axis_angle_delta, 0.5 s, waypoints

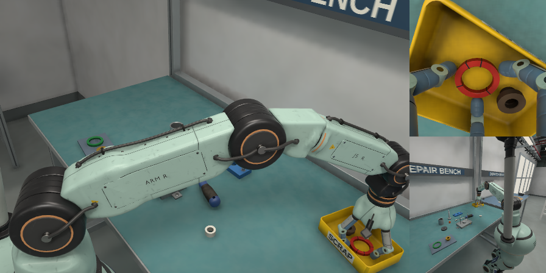R 574 -336 878, 0 0 -100, 28 96 0, 57, tips 0 -37 146, 33 18 146, -30 17 146. Base. Camera -145 -513 1591, 57 61 -55, 74 -67 3

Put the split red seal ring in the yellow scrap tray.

position: 0.1 0.0 5.0; rotation: 0.93 0.37 0.00 0.5; gripper: 6.2; thumb: 0.0 0.0 0.0; index: 0.0 0.1 0.0; middle: -0.4 0.3 0.1
